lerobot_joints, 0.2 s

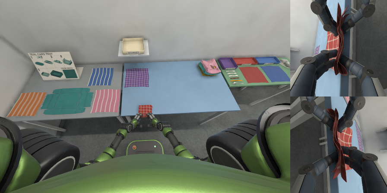R joints -18 -19 80 27 -38 -24, 407 -47 773, 78 50 -38, 44 -1 90, 0, tips 0 -7 142, 12 10 145, -12 10 145. L joints -23 -18 79 24 -36 -20, 407 26 773, 77 -52 -37, -43 1 -90, 0, tips 0 8 144, 12 -9 146, -12 -9 146. Torso joints 746. Base. Camera 96 -3 1733, 48 -2 -88, -4 -100 0
{"right_j1.pos": -18.3, "right_j2.pos": -18.9, "right_j3.pos": 79.6, "right_j4.pos": 26.5, "right_j5.pos": -37.9, "right_j6.pos": -23.5, "right_grip.pos": 0, "right_thumb_x.pos": 0.0, "right_thumb_y.pos": -7.4, "right_thumb_z.pos": 142.4, "right_index_x.pos": 11.5, "right_index_y.pos": 9.6, "right_index_z.pos": 145.3, "right_middle_x.pos": -11.5, "right_middle_y.pos": 10.0, "right_middle_z.pos": 144.8, "left_j1.pos": -23.0, "left_j2.pos": -17.8, "left_j3.pos": 78.7, "left_j4.pos": 24.2, "left_j5.pos": -36.4, "left_j6.pos": -19.6, "left_grip.pos": 0, "left_thumb_x.pos": 0.0, "left_thumb_y.pos": 8.5, "left_thumb_z.pos": 143.9, "left_index_x.pos": 11.5, "left_index_y.pos": -8.7, "left_index_z.pos": 145.7, "left_middle_x.pos": -11.5, "left_middle_y.pos": -9.4, "left_middle_z.pos": 145.6, "t1.pos": 745.9, "forward.pos": 0.0, "left.pos": 0.0, "turn_left.pos": 0.0}

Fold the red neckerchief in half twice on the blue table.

{"right_j1.pos": -18.2, "right_j2.pos": -19.7, "right_j3.pos": 82.2, "right_j4.pos": 25.6, "right_j5.pos": -39.8, "right_j6.pos": -22.3, "right_grip.pos": 0, "right_thumb_x.pos": 0.0, "right_thumb_y.pos": 2.0, "right_thumb_z.pos": 138.0, "right_index_x.pos": 11.5, "right_index_y.pos": 0.3, "right_index_z.pos": 141.7, "right_middle_x.pos": -11.5, "right_middle_y.pos": 2.1, "right_middle_z.pos": 141.7, "left_j1.pos": -22.8, "left_j2.pos": -18.5, "left_j3.pos": 81.3, "left_j4.pos": 23.3, "left_j5.pos": -38.8, "left_j6.pos": -18.5, "left_grip.pos": 0, "left_thumb_x.pos": 0.0, "left_thumb_y.pos": 4.5, "left_thumb_z.pos": 142.4, "left_index_x.pos": 11.5, "left_index_y.pos": -4.9, "left_index_z.pos": 144.3, "left_middle_x.pos": -11.5, "left_middle_y.pos": -5.9, "left_middle_z.pos": 144.4, "t1.pos": 745.9, "forward.pos": 0.0, "left.pos": 0.0, "turn_left.pos": 0.0}
